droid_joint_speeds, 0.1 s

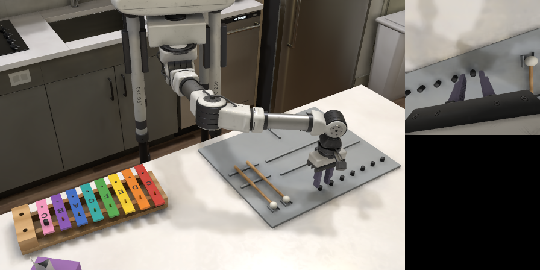R joints -4 97 -94 76 -83 88 63, 693 407 43, 1 -1 -100, 30 -95 2, 30. Torso joints 638. Base. Camera 1746 -129 1041, -80 11 -59, 14 99 0

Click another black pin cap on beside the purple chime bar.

[0.01, -0.05, -0.04, 0.00, -0.04, -0.05, 0.00, 0.77, 0.000, 0.000, 0.000, 0.00]
